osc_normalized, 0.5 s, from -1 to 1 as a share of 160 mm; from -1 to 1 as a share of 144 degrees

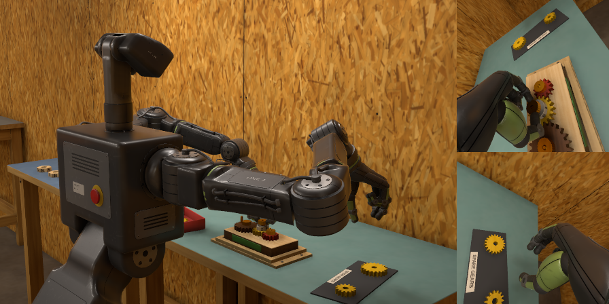R 426 -396 1039, 4 -2 -100, 94 -35 4, 42, tips 16 19 124, 24 75 125, 7 75 125, -10 40 66, -21 39 60. L 443 -51 929, 0 -1 -100, -23 97 -1, 10, tips 18 -29 106, 18 -64 108, 7 -45 63, -10 -43 56, -22 -42 51. Base. Camera -696 -1158 1453, 66 72 -20, 74 -67 0

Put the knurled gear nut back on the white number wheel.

[0.000, 0.000, 0.000, 0.000, 0.000, 0.000, 0.13, 0.000, 0.000, 0.000, 0.000, 0.000, 0.000, 0.000, 0.000, 0.000, 0.000, 0.000, 0.000, 0.000, 0.000, 0.000, -0.007, -0.011, -0.011, 0.000, -0.004, -0.343, 1.00, 0.000, 0.000, 0.000, 0.000, 0.000, 0.000, 0.000, 0.000, 0.000, 0.000, 0.000, 0.000, 0.000, 0.000, 0.000, 0.000, 0.000, 0.000]
